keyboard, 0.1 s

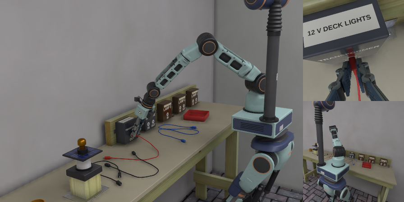R -109 638 1754, -38 89 25, 54 -1 84, 13. Base. Camera 704, -1 26 97, 100 3 0

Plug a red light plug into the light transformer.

> a1 s1 l1 z28
